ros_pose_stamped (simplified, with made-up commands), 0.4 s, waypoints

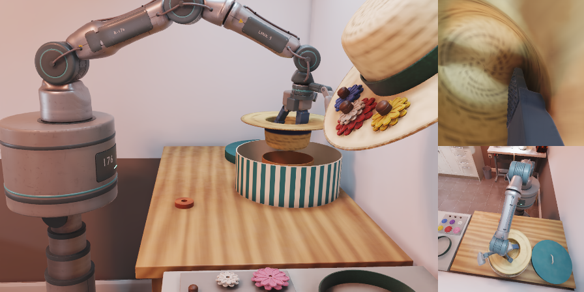R 740 81 161, -5 4 -100, 70 -71 -7, 89. Base. Camera 734 -1193 467, -17 95 -25, 98 18 1
pose: {position: {x: 0.7399, y: 0.0809, z: 0.1611}, orientation: {x: -0.925, y: -0.379, z: 0.015, w: 0.030}}
gripper: {position: 0.0887}
base: {forward: 0.0000, left: 0.0000, turn_left: 0.000}

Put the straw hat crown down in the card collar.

pose: {position: {x: 0.7400, y: 0.0785, z: 0.1615}, orientation: {x: -0.925, y: -0.379, z: 0.014, w: 0.031}}
gripper: {position: 0.0896}
base: {forward: -0.0003, left: -0.0001, turn_left: 0.000}
